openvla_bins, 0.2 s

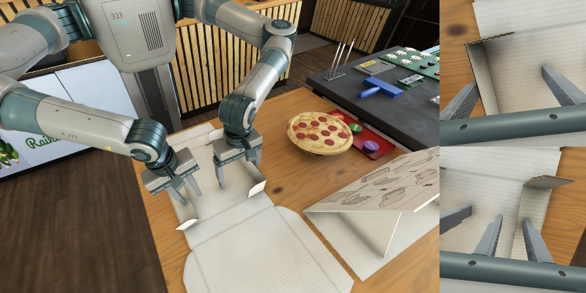R -86 145 618, 24 61 76, -86 50 -13, 39. L 60 96 675, 8 69 72, -89 38 -26, 109. Base. Camera 571, -6 -69 -72

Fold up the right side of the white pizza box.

128 128 128 128 128 128 80 128 128 128 128 128 128 220 128 128 128
